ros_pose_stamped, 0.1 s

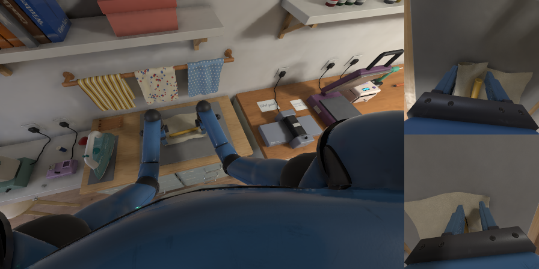R 532 -122 899, 1 1 -100, -100 -7 -1, 34. L 520 128 914, 0 1 -100, 100 8 0, 62. Base. Camera 94 -15 1663, 47 -11 -88, -23 -97 0
right_pose: {position: {x: 0.5320, y: -0.1222, z: 0.8992}, orientation: {x: -0.732, y: 0.681, z: 0.001, w: 0.006}}
right_gripper: {position: 0.0345}
left_pose: {position: {x: 0.5202, y: 0.1281, z: 0.9138}, orientation: {x: -0.679, y: -0.735, z: -0.002, w: 0.002}}
left_gripper: {position: 0.0622}
base: {forward: 0.0000, left: 0.0000, turn_left: 0.000}

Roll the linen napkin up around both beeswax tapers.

right_pose: {position: {x: 0.5317, y: -0.1220, z: 0.8968}, orientation: {x: -0.732, y: 0.681, z: -0.001, w: 0.002}}
left_pose: {position: {x: 0.5228, y: 0.1287, z: 0.9088}, orientation: {x: -0.678, y: -0.735, z: -0.002, w: 0.002}}
left_gripper: {position: 0.0552}
base: {forward: -0.0002, left: 0.0000, turn_left: 0.000}
